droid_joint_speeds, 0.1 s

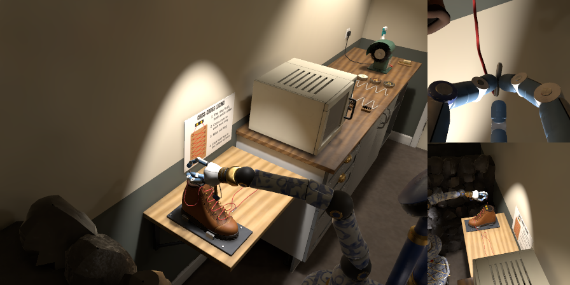R joints -41 19 -36 79 -15 17 -14, 736 109 1119, 94 -3 -35, 28 65 70, 16, tips 0 -11 145, 8 4 147, -25 15 146. Torso joints 329. Base. Camera 121 1125 2038, 38 -75 -54, -87 -48 5

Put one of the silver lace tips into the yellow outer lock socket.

[0.88, -0.32, 0.86, 0.53, 0.03, -0.60, -1.16, 0.99, 0.000, 0.000, 0.000, 0.000, 0.000, 0.000, 0.000, 0.000, 0.000, 0.000, 0.000, 0.000, 0.00]
